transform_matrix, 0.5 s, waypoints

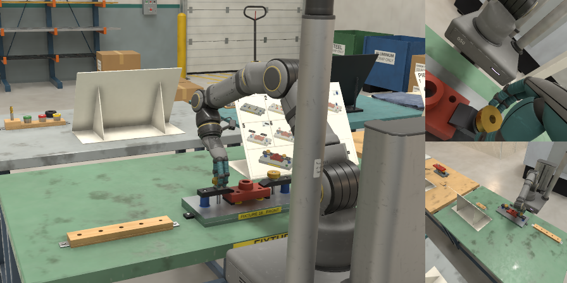R 412 84 91, 0 1 -100, -98 18 0, 37, tips 13 14 105, 20 64 106, 5 65 106. Base. Camera -764 694 578, 86 -43 -28, -44 -90 2
matrix: -0.184 -0.983 -0.001 0.412 -0.983 0.184 0.008 0.084 -0.008 0.002 -1.000 0.091; gripper: 0.037; thumb: 0.013 0.014 0.105; index: 0.020 0.064 0.106; middle: 0.005 0.065 0.106
base: 0.000 0.000 0.000

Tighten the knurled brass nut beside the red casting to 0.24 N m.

matrix: 0.443 -0.896 0.000 0.414 -0.896 -0.443 -0.004 0.083 0.003 0.001 -1.000 0.092; thumb: 0.013 0.015 0.105
